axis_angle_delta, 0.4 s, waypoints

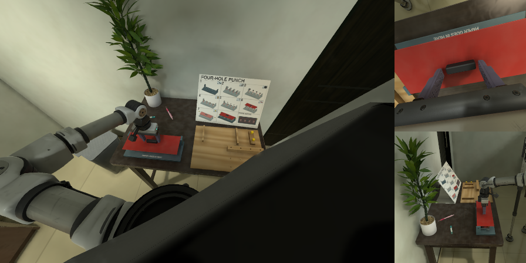R 700 -2 100, 1 0 -100, 56 83 0, 72. Camera 236 -35 696, 53 -28 -80, -47 -88 0

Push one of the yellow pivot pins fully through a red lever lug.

position: -2.2 -7.3 3.0; rotation: -0.34 -0.40 -0.85 13.7; gripper: 6.9
